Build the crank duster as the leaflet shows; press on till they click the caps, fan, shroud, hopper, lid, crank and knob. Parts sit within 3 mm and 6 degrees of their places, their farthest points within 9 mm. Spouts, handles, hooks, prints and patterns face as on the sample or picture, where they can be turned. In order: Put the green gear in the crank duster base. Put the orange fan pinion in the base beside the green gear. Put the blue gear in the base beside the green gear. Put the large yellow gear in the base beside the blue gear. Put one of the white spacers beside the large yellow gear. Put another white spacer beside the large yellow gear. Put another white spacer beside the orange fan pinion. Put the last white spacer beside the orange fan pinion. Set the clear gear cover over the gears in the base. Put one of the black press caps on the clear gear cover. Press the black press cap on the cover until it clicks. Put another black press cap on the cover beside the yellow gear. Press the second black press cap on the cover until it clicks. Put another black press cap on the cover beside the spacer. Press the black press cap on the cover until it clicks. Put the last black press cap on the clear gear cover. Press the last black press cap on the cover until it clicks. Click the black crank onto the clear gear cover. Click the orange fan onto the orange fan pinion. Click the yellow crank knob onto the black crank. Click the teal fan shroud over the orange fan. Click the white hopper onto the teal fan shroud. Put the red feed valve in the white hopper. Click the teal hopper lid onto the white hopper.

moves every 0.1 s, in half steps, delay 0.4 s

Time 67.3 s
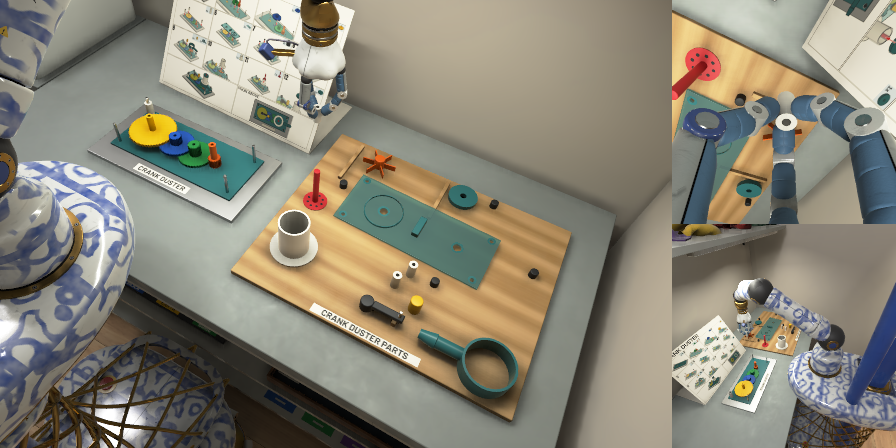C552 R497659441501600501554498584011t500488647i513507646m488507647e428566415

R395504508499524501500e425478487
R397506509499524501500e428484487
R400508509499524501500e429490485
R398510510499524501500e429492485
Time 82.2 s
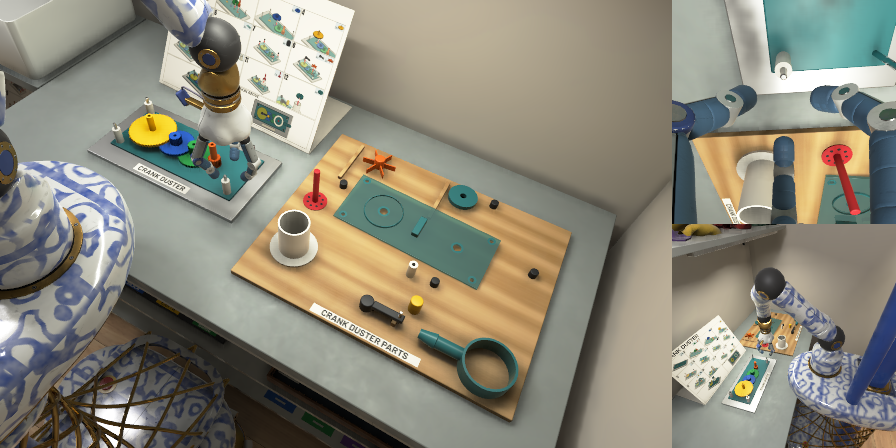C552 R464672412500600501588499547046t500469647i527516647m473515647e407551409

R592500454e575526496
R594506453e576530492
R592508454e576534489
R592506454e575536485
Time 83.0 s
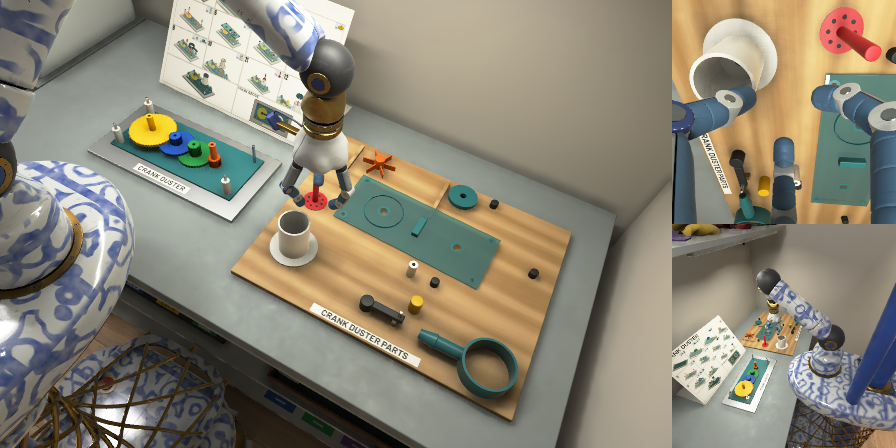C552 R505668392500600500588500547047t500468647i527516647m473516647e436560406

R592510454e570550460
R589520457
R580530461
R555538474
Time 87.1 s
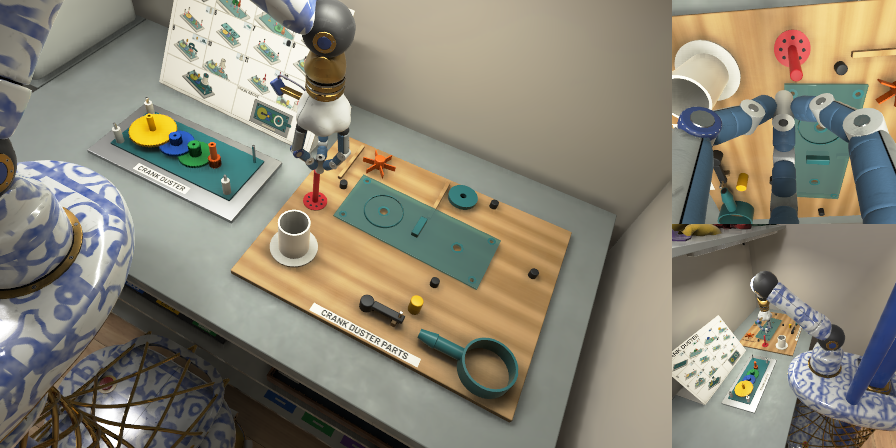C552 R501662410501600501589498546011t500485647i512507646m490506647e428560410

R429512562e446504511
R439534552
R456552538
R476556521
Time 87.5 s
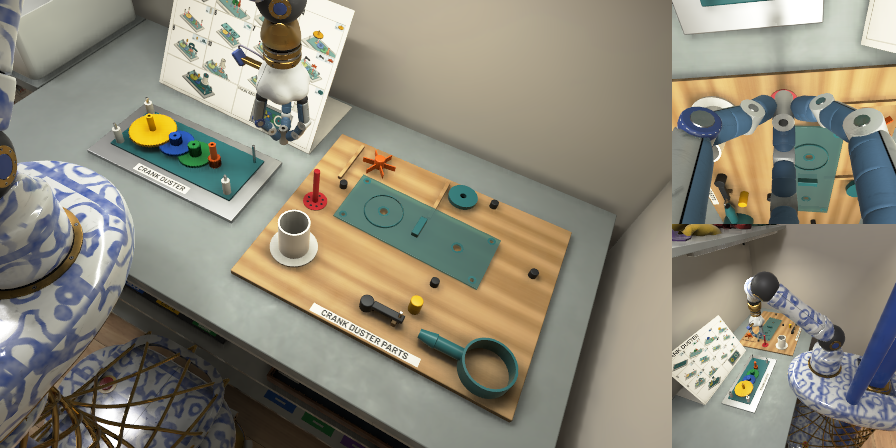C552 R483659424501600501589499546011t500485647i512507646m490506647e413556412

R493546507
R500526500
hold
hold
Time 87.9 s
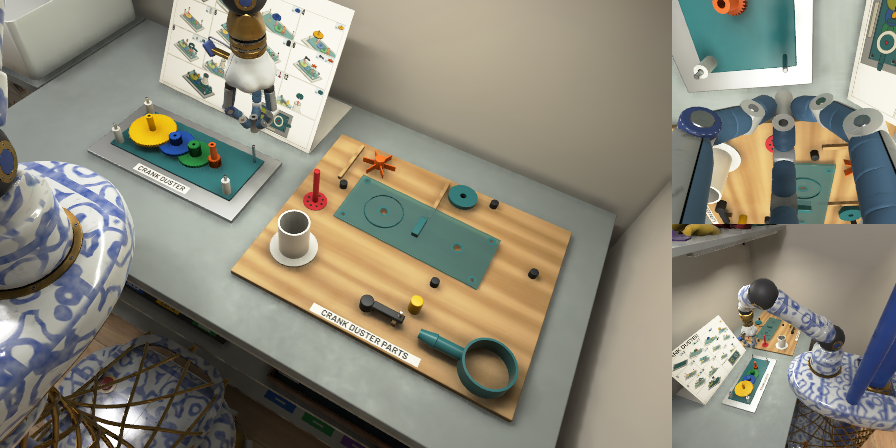C552 R470666436501600500589499546011t500485647i512507646m490506647e404559415

R500500500500498500500
R500500500
R500500500
R501508499
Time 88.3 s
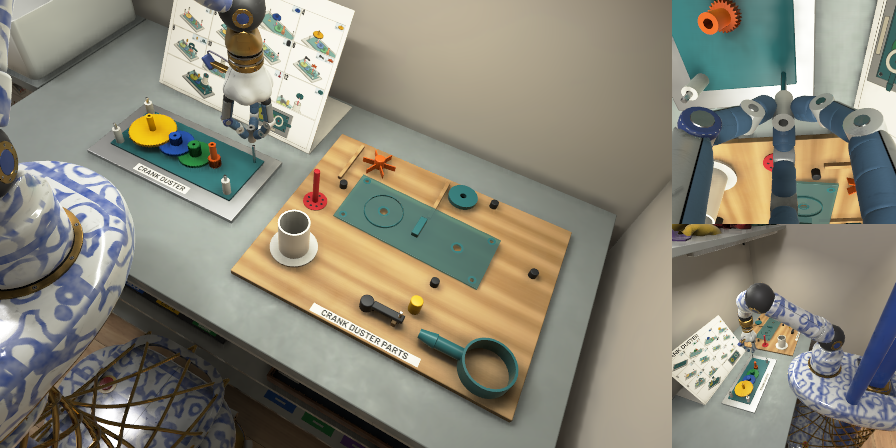C552 R469672437501600500589499546011t500485647i512507646m490506647e405562417

R503516497t500504498i497498499m504496497
R501516499
R501512499
R501510499
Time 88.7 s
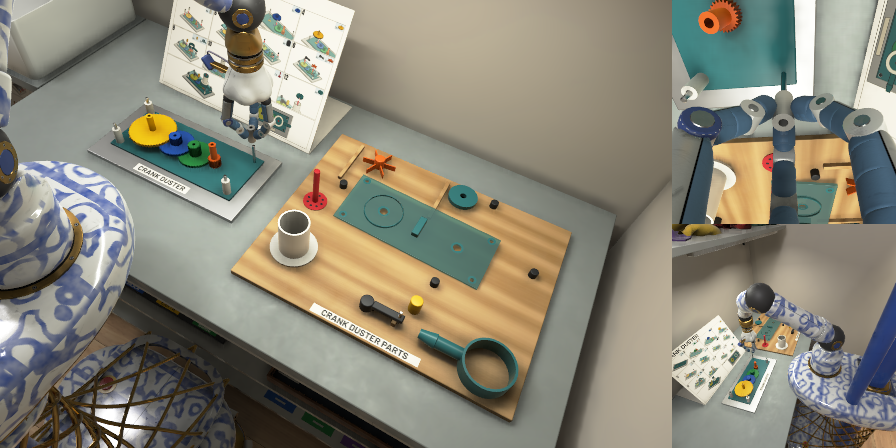C552 R469673437501600500588499547011t500485647i512507646m490506647e405562417

R500510500
hold
hold
hold
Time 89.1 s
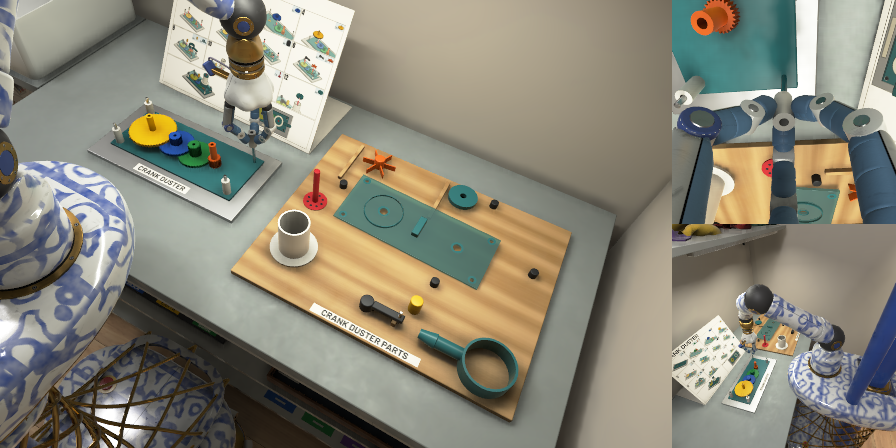C552 R469676436501600500588499547011t500485647i512507647m490506647e407563418

R500528500t500502499i498499499m502499499e504520513
R500554500t500499500i499500500m501500500e513534521
R500550500i501500500m499500500e515528516
R499532499t500498500i502501500m499500500e511518509
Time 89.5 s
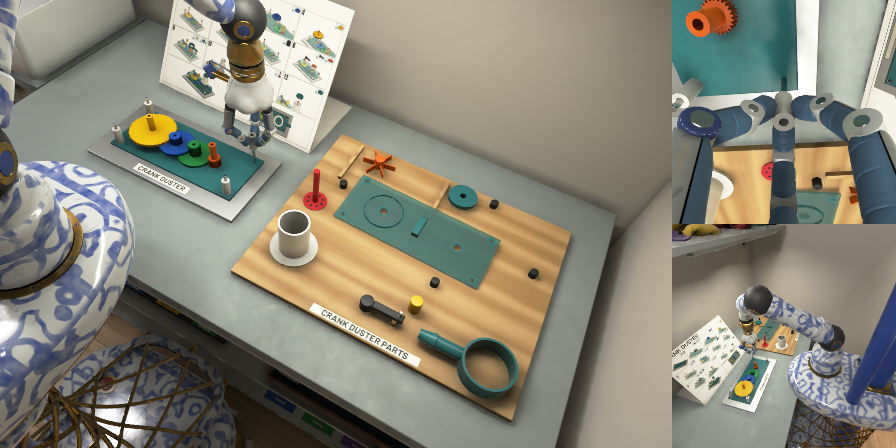C552 R469677436501600500588499547011t500485647i512507647m490506647e407564419

R501514499t500498500i503501500m498501500
R500504500t500497500i503502500m497501500
Rt500497500i503502500m495503500
hold
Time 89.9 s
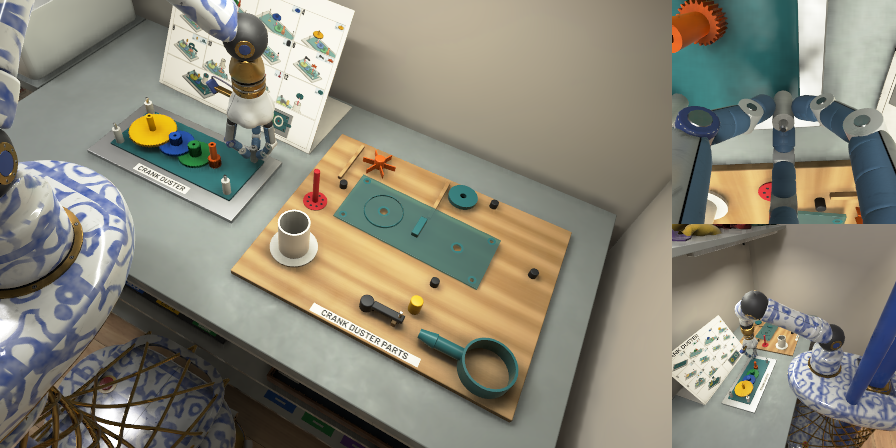C552 R469686436500600500588499547014t500484647i513508647m488506647e409569422

hold
R500476500t500499500i502501500m498502500
R504450499500502500500t500493500i506503500m494504500
R520430489500510500500t500488500i511506500m489507500
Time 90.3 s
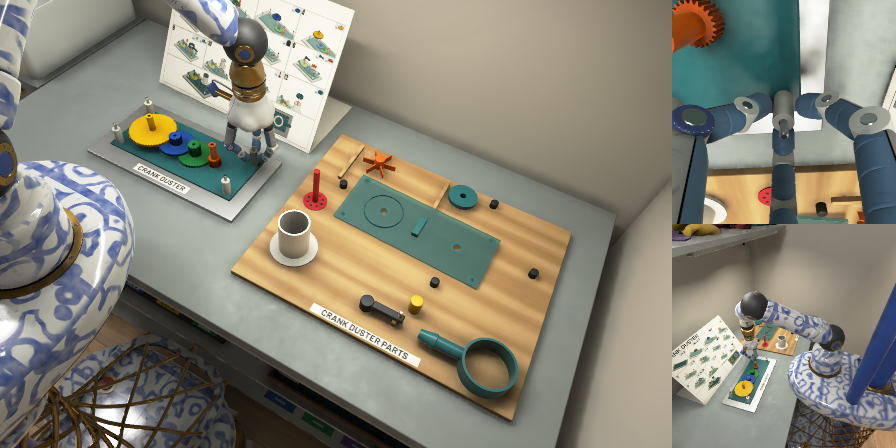C552 R469688436501600500588499547021t500481647i516510647m485508647e410570422

R543420481500520500500t500489500m490506500
R564432471499540501500e521490490
R577452464500558503500e538512502
R578472465500564503500
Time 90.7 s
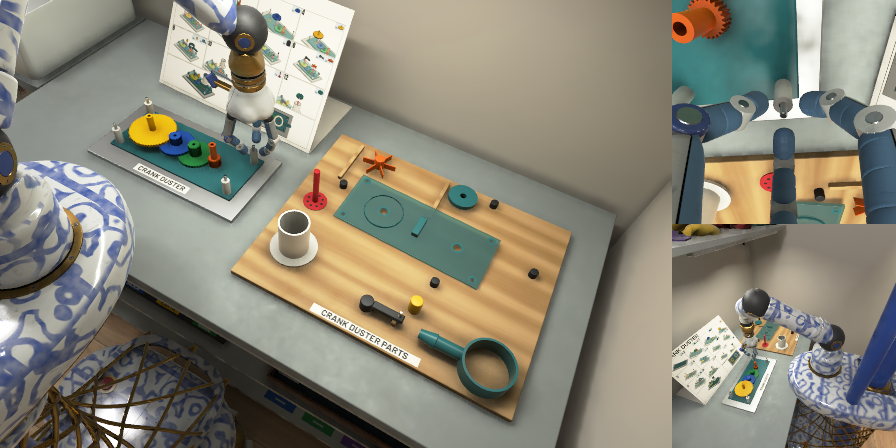C552 R470680436501600501589499546030t500476647i520512647m480511647e409567421

R572484465499566501500
R568492467499568501500
R563498469501566501500
R563500469501566501500e549534502
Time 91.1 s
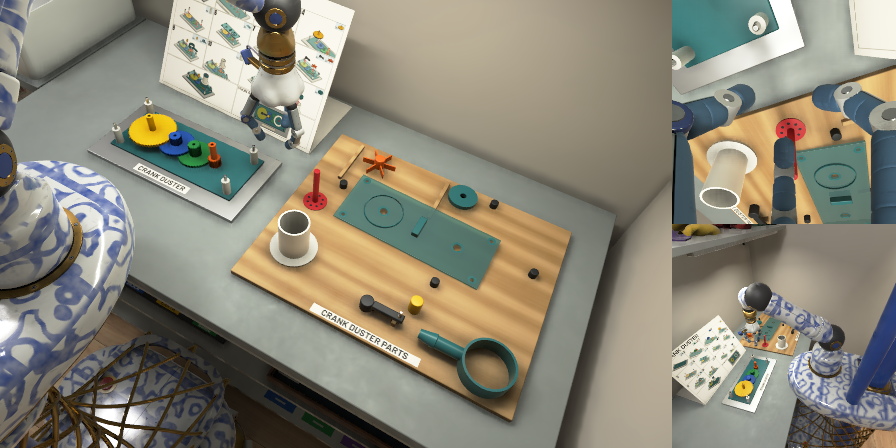C552 R484667430499600501599500513049t500467647i528516647m472516647e413564418

R561502471501566501500
R560504472501566501500
R561504471501568499500
R560506472501566499500
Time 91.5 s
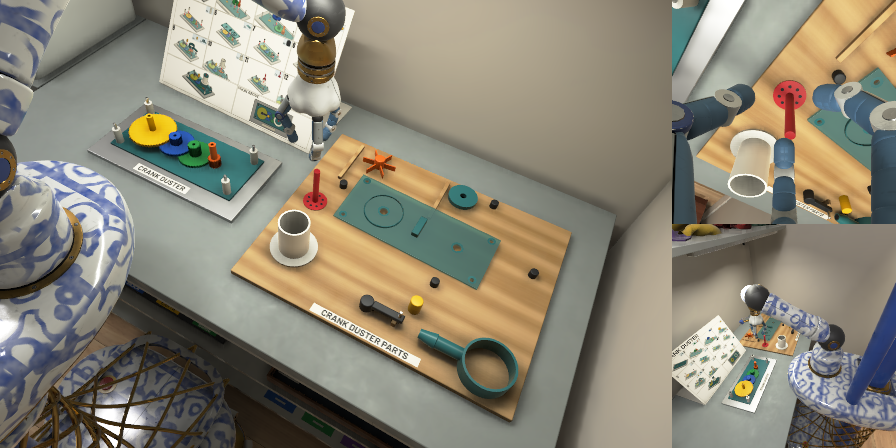C552 R499665423498600501593503463049t500467647i528516647m472516647e425570419

R557506472503566500500e547532488
R560506472503568500500e547534485
R561506471503566500500e548532481
R564506468503566500500
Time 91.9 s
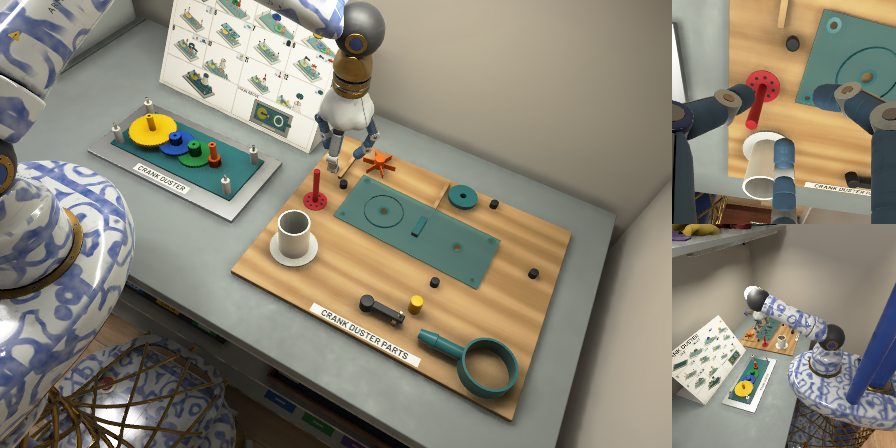C552 R513666416497600503562504422049t500467647i528516647m472516647e436577418

R567508468503568497500
R570512465503568497500
R572518465503564497500
R577534464503560497500
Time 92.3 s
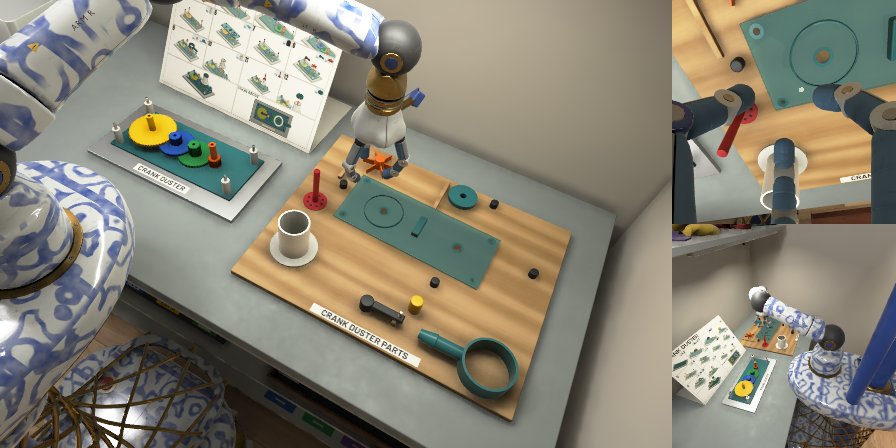C552 R526668410498600506516506401049t500467647i528516647m472516647e447584414

R572548468503550497500
R550552476500530497500
R524548487500510497500e521542482
R507528499
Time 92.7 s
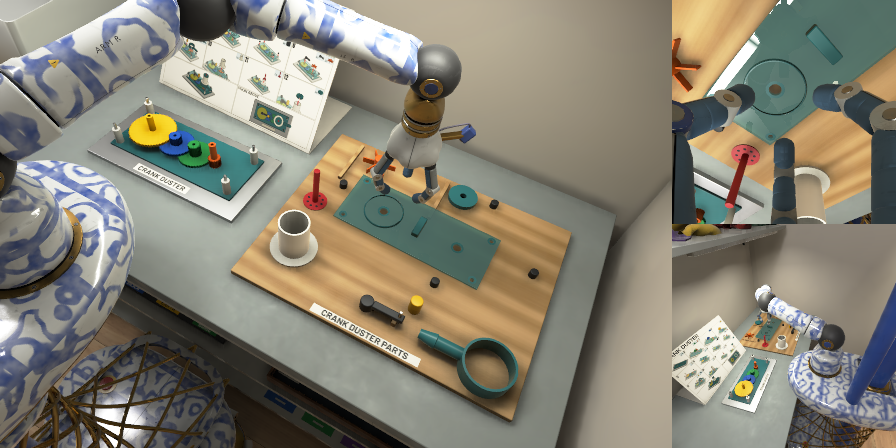C552 R543671403502600507466508406049t500467647i528516647m472516647e460592406

hold
hold
hold
R501512499t500503500i497498500m503498500
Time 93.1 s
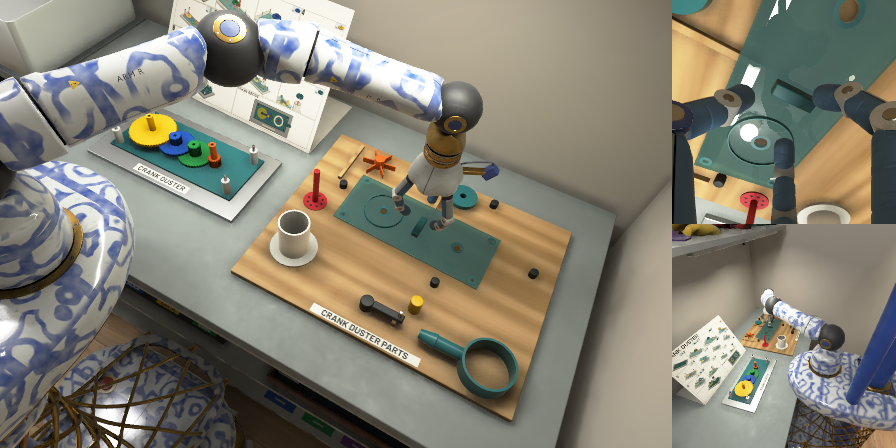C552 R552682399504600507449508415049t500467647i528516647m472516647e469603397

R503524497501500501500t500506500i495497500m505497500
R501528499
R500526500t500506500i495497500m505497500
R500520500t500506500i495497500m505497500
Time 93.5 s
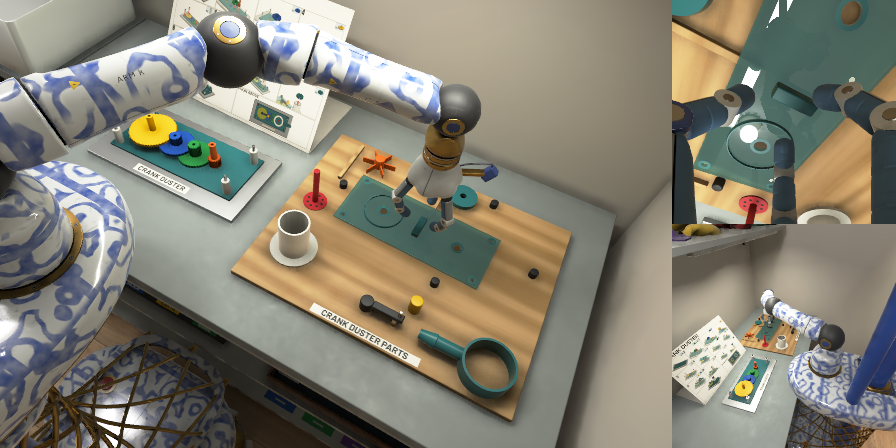C552 R552683399505600507449509414049t500467647i528516647m472516647e469603397

R500512500501498499500t500506500i495497500m505497500
Rt500506500i495497500m505497500
R500500500500500500500t500506500i495497500m505497500
Rt500506500i495497500m505497500
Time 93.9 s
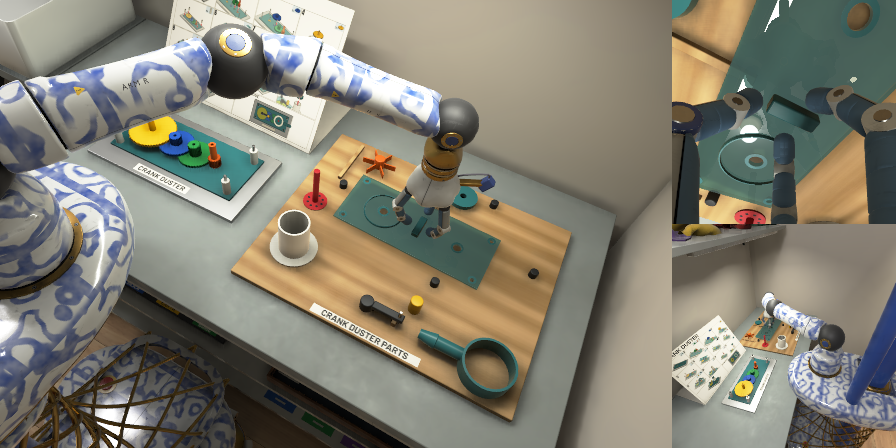C552 R552689399504600508449509415035t500475647i522513647m478513647e471607396

Rt500500499i495497499m505497499
Rt500499499i495497499m505497499
Ri495497500m503498500
Rt500504499i497498498m503498498
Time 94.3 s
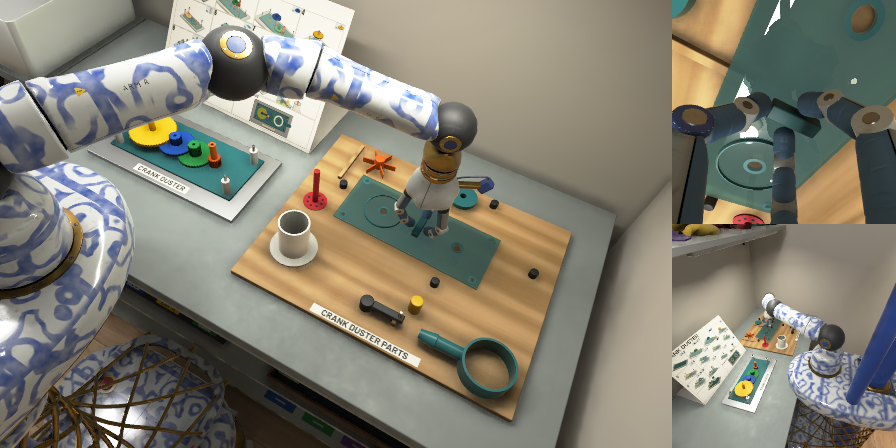C552 R552690399504600508449509414022t500481647i517510647m483510647e471607396

Rt500508498i493497496m507496496
Rt500509497i491495494m510495494
Rt500506498i492496496m508496496
Ri493496496
hold
R500496500
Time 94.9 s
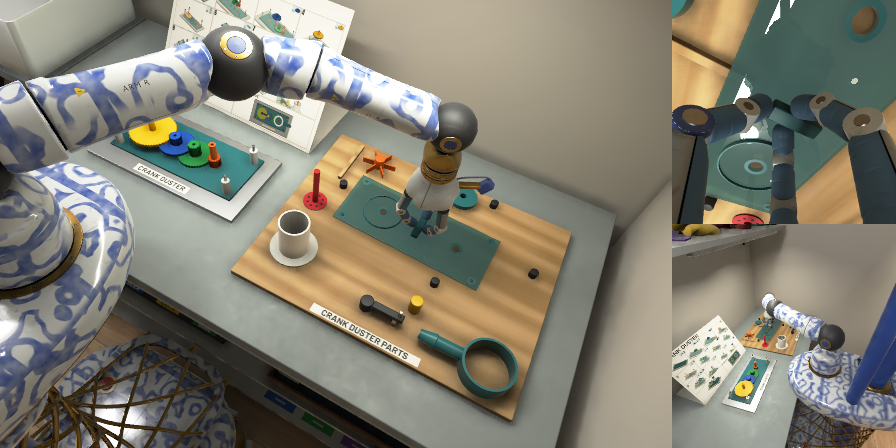C552 R552690399504600508449509414015t500483646i513507646m486507646e471607396

R500488500
R499474501
R497458500
R489432503t500506497i491496496m509496496
R479412507500498500500t500507497i490496495m510495495e477450525
R462408512499486501500t500508496i489495494m512495494
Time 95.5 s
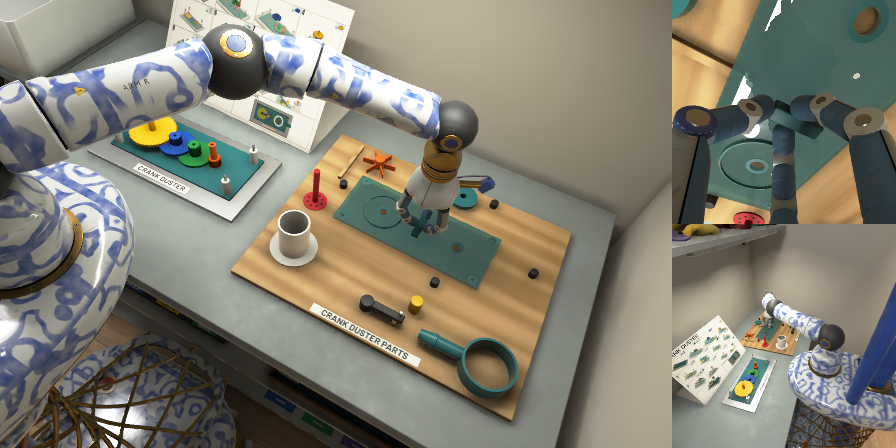C552 R552688399504600508449509414015t500484646i513507646m487507646e471607396

R446412519499474501500
R430426526499460501500t500507497
R418438530497448503500
R413454532497440503500e432448539
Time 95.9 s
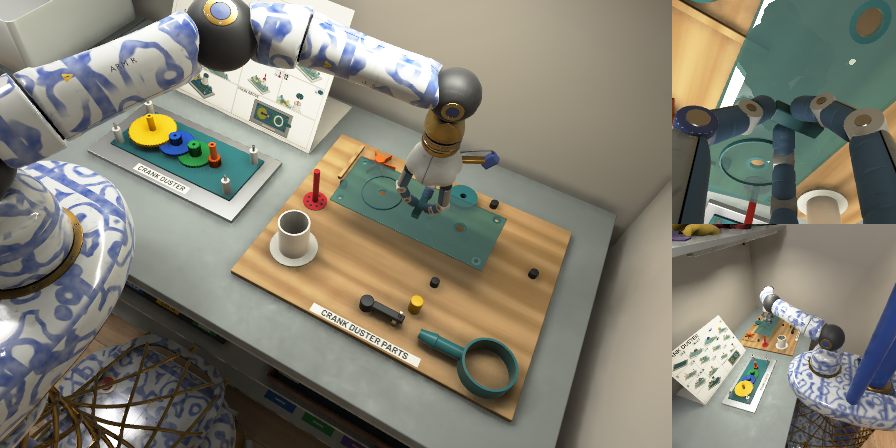C552 R549673400504600508451509413014t500485646i512508646m487508646e467598399

R415468530497436503500e430456535
R416478529497432503500e432458528
R421484528496432501500
R423490528496434501500
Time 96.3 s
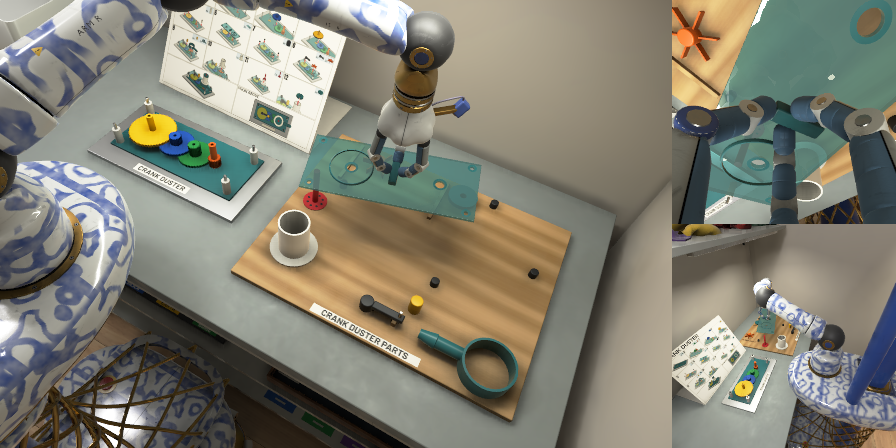C552 R533658405502600508482509402014t500485646i512508646m487508646e454583408

R426494528499434501500
R429498528499434501500e442472509
R429500525497434500500
R430500526497432500500
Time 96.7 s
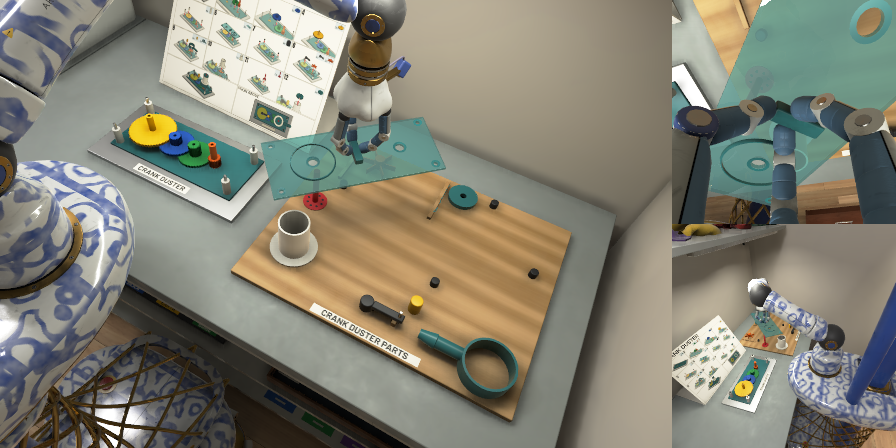C552 R515653411498600506532506405014t500485646i512508646m487508646e439573414

R432502525497434500500
R430504523497434500500i489496495m512495494
R429504525500436500500e445474492
R432502525500436500500
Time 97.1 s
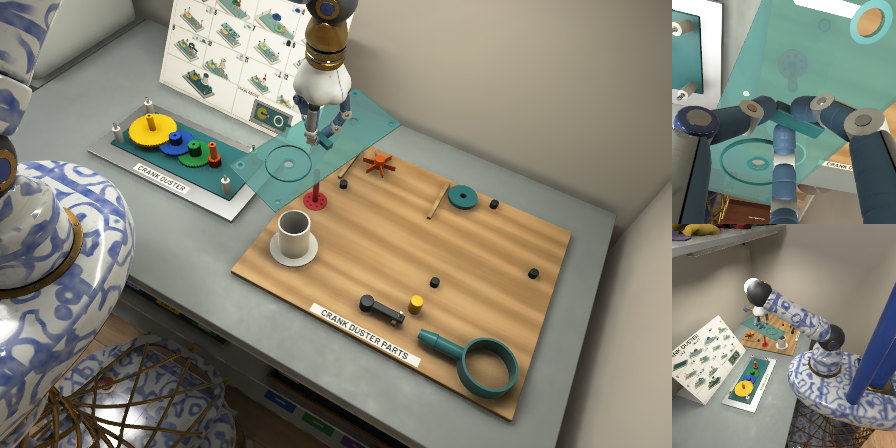C552 R499653417497600503574505433014t500485646i512508646m487508646e425566416

R430502526499434499500
R429504525499434499500
R428504526500434500500
R426504528500436500500e455474477
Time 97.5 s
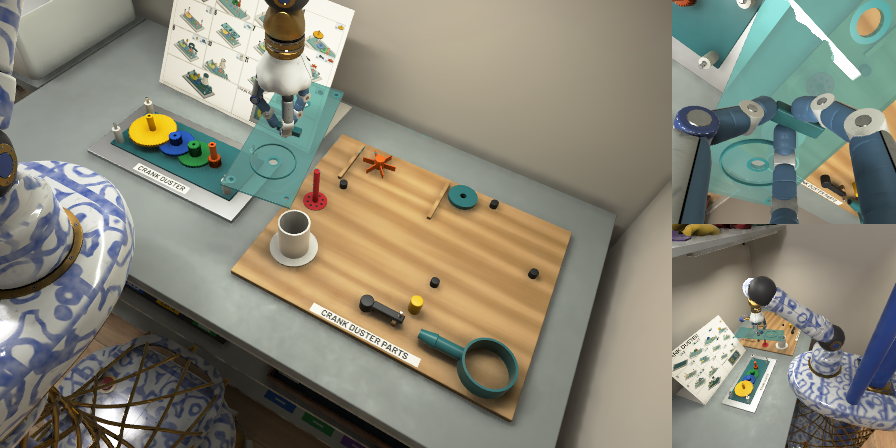C552 R483654422497600501597503477014t500485646i512508646m487508646e413559415

R423504528500436500500e454478476
R418506528501436499500e456476473
R415508530501436499500m513495493e459476470
R411514532501438501500e463482474
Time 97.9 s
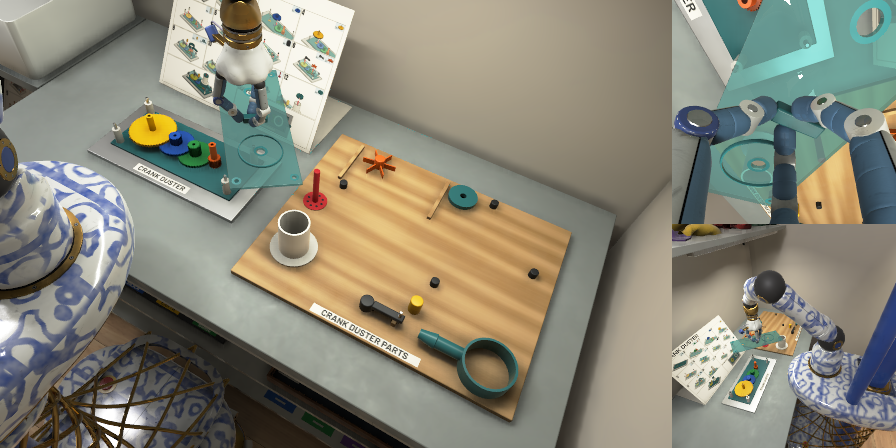C552 R467655428499600499596502528014t500485646i512508646m487508647e402552410

R409524533501442501500
R419542529500456500500
R438556522500474500500
R465558512501488501500
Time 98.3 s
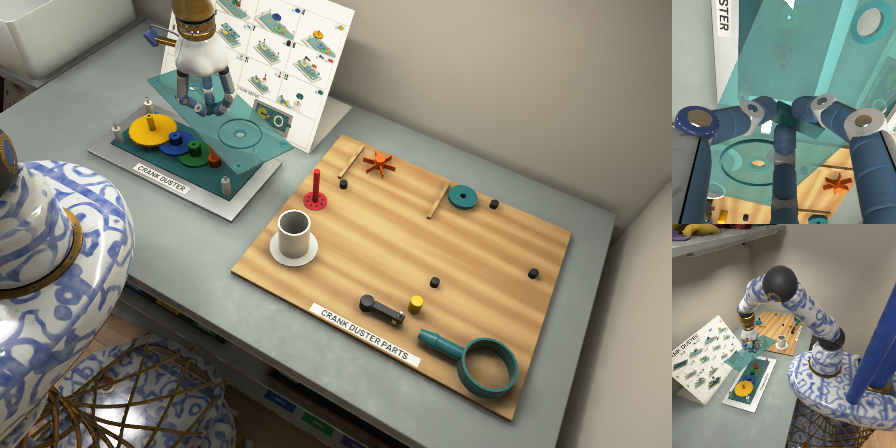C552 R448657434500600500571500571014t500485646i512508646m487508646e392547404

R489548503501496501500i488496494
R499526499
R500506500
hold
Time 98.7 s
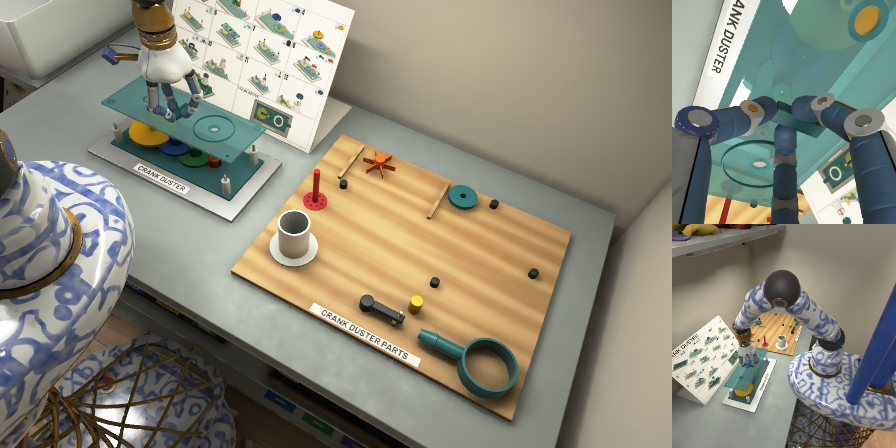C552 R432668440501600500547500588014t500485646i513508647m487509646e386548403

hold
hold
hold
R497500497503502494500
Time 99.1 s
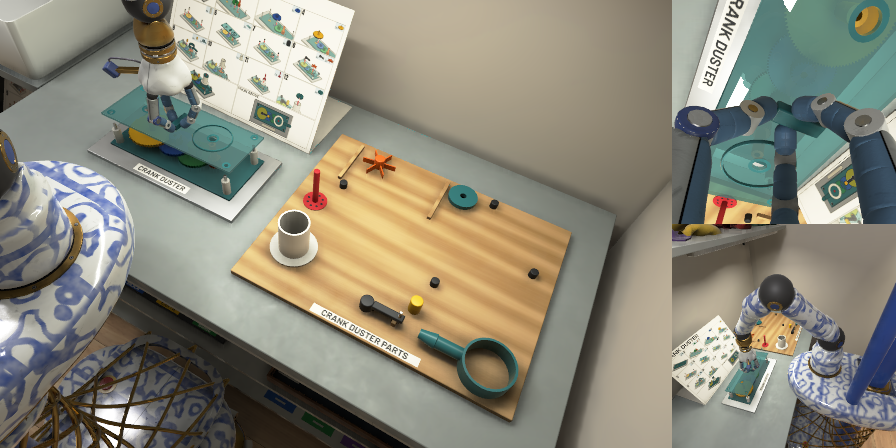C552 R431673440500600500547500588014t500486646i512508647m487509646e387551407

R494500494504504490500
hold
R499500499501500499500t500505497i487496494m512496494
R503506500
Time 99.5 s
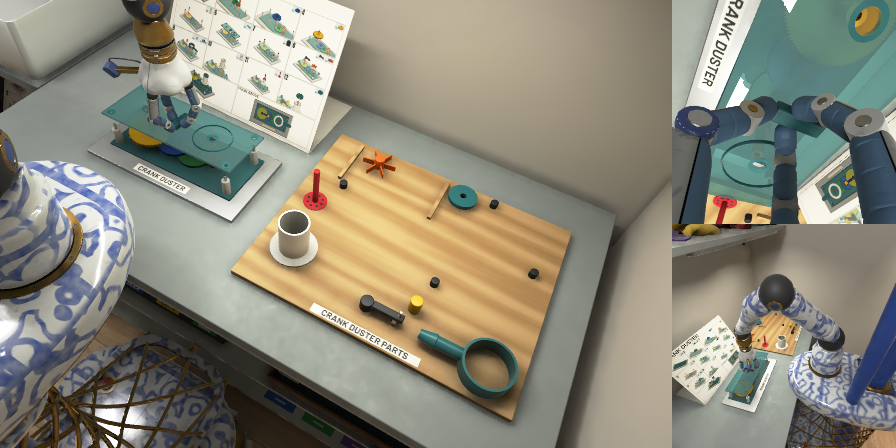C552 R431673440501600501547499588014t500486646i512508646m487509646e387551407

R501508499
hold
Ri488497494
R500498500
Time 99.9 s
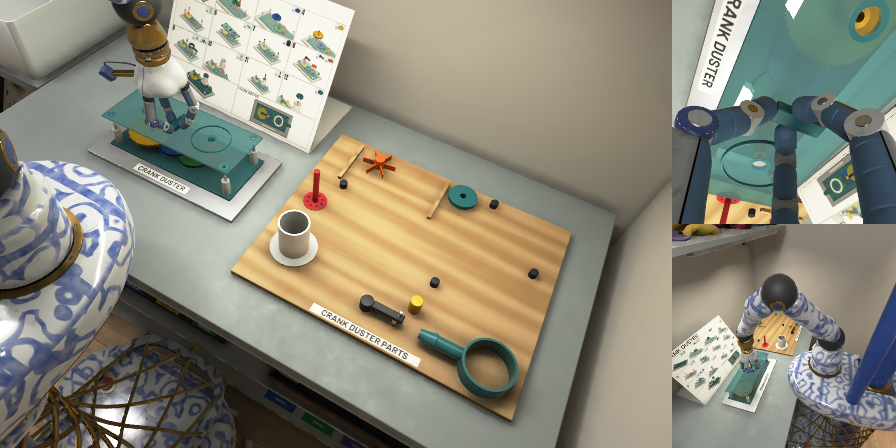C552 R431674439504600503548496588014t500486645i512508647m487509646e385550405

hold
hold
hold
R500500500499498499500
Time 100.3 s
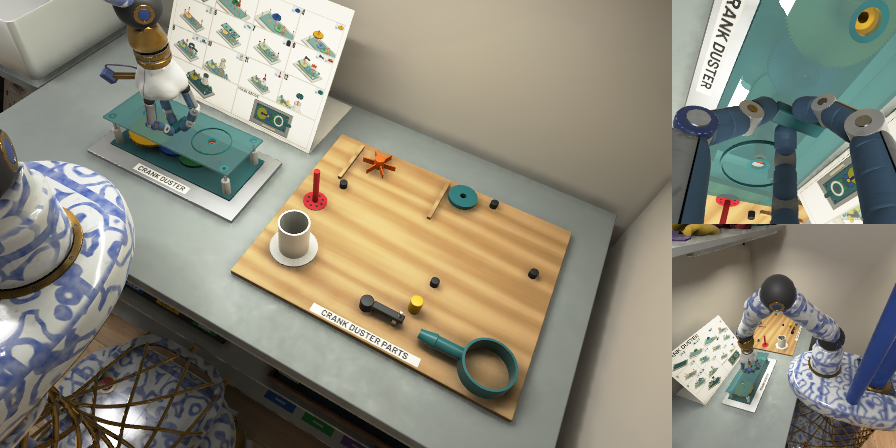C552 R431675439504600502548496588014t500486645i512509646m487509646e386550406

R500508500
R499514499
R500508500
hold
hold
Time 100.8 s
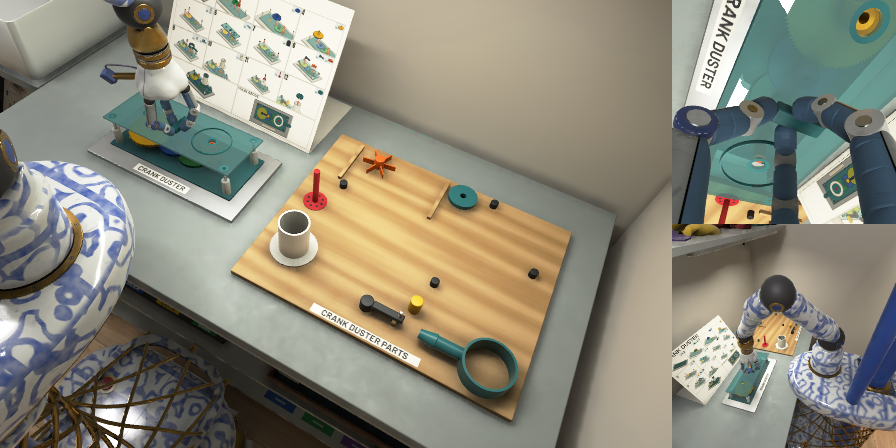C552 R431675439505600502547496588014t500486645i512509646m487509646e385551406

R500486500e492496494
R500474500e490490487
R499480499t500504498m513496493e494492489
Re497498497
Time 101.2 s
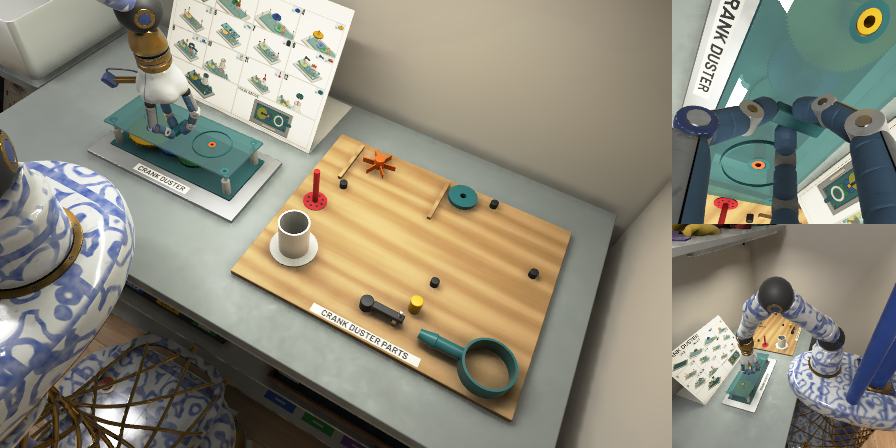C552 R431677439505600502547496588014t500486645i512509646m487509646e386552408

hold
hold
R501502499506498500500
R501504499510498499500
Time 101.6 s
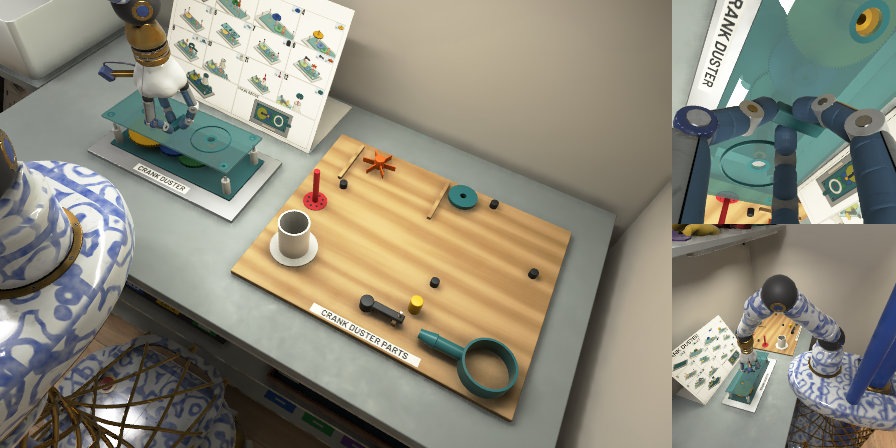C552 R430674439505600502547496588014t500486645i512509646m487509646e384550406

R500504497
R500504497
R500510500
R500514500
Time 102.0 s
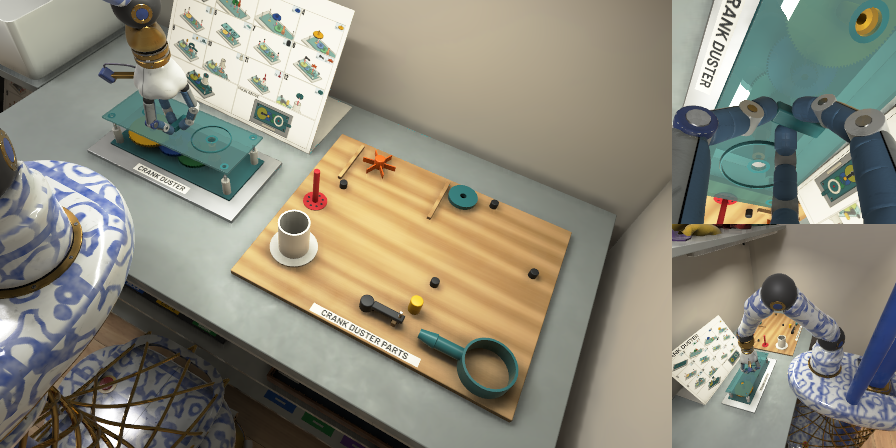C552 R431674439505600505547494588014t500486645i512509646m487509646e385550406

R500508500
hold
hold
hold
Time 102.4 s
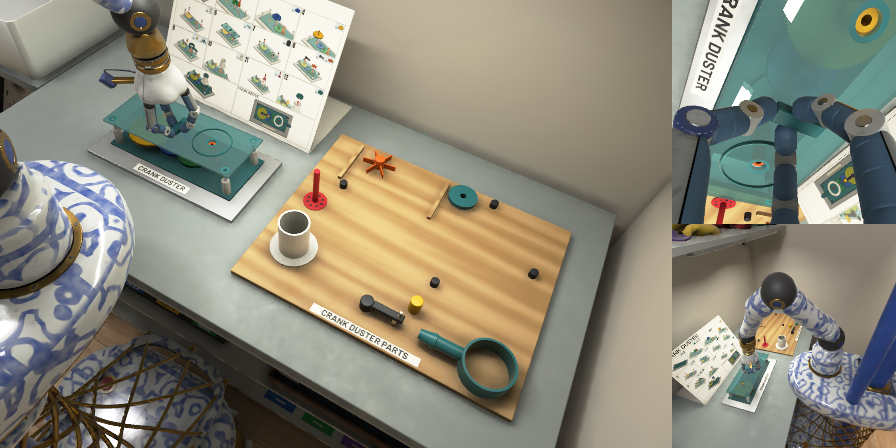C552 R431677439505600506547492588014t500486645i512509646m487509646e387549406

R500500500
R500502500500500503500
R500506500
R501510499
hold
R500502500
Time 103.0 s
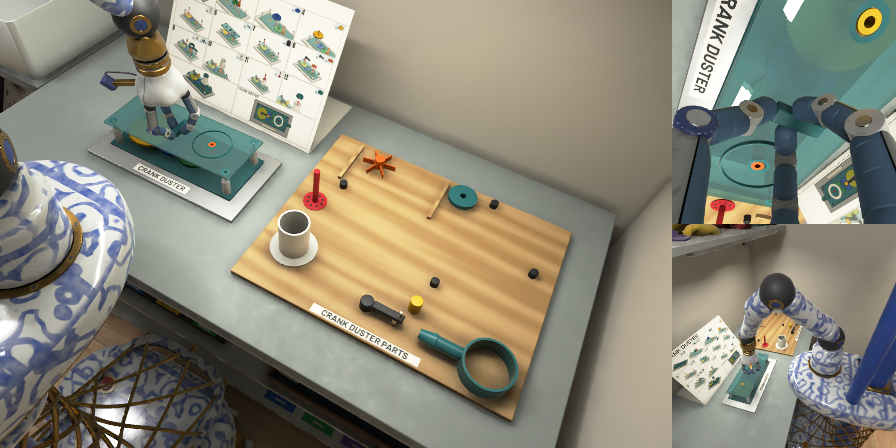C552 R431677439505600506546492588014t500486645i512509646m487509646e387550406

hold
Rt501503499i487496494m513496494
R500500500i490497495m510497495
R500504500t500501500i497499499m503499499
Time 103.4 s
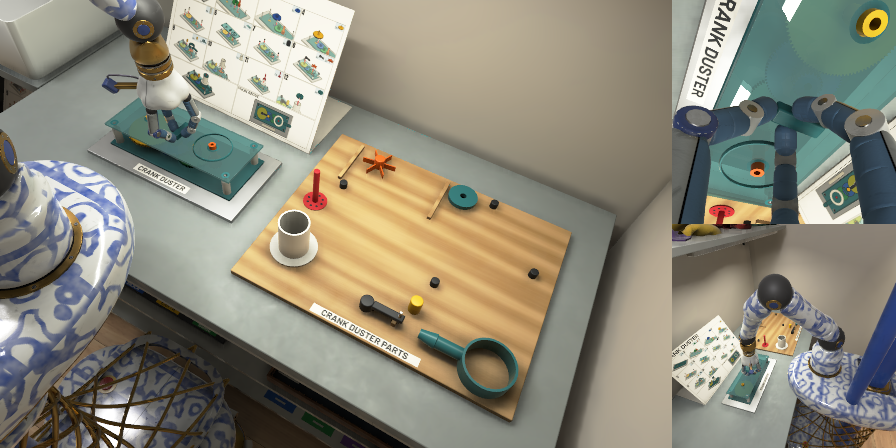C552 R431679439504600506547493588014t500486645i512509646m487509646e389551408

R499508499501498499500t500500499i501500500m499500500
R499508499t500499500i501501500m499501500
R501506499t500498500i501501500m499501500
Rt500497500i502502500m498502500
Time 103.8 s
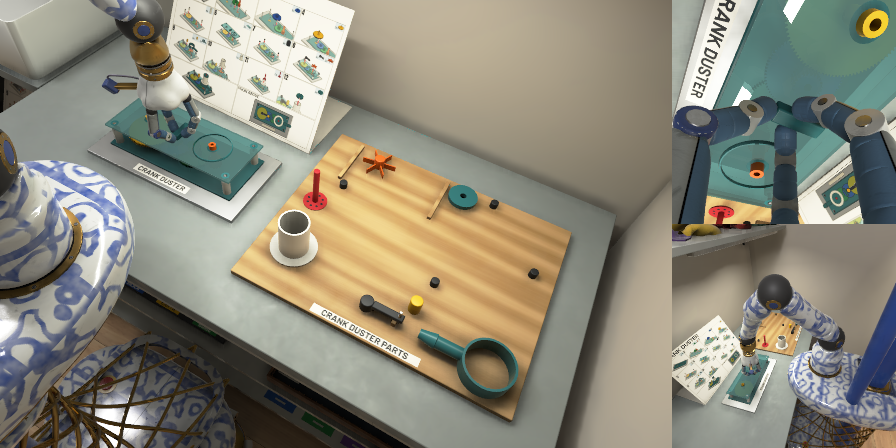C552 R431680439504600506547493588014t500485645i512509646m487509646e389551408

Rt500494500i506504499m495503499
R500500500t500491501i509504500m494503500
Rt500490501i507503500m495502500
R501496499t500490502
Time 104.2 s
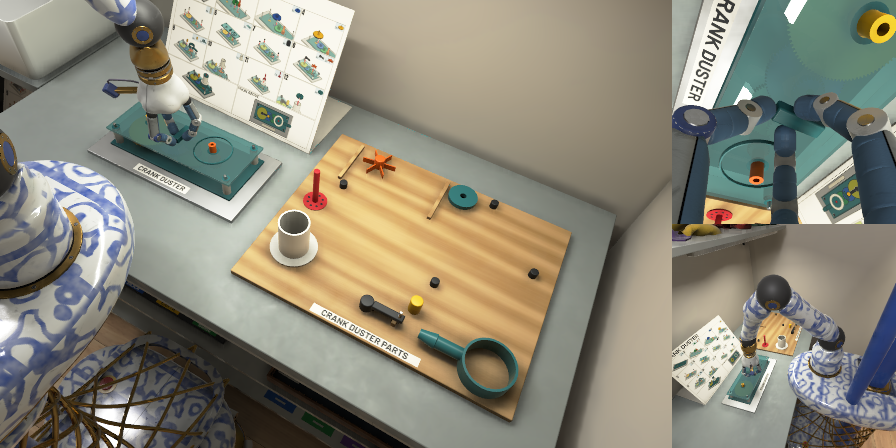C552 R431681439504600507546492589017t500484645i514510647m485510647e390552409

R507478496t500488502i503501500m495502500
R517456489t500493501
R543450475t500501500m497501500e509474472
R568456461499500501500e528478478
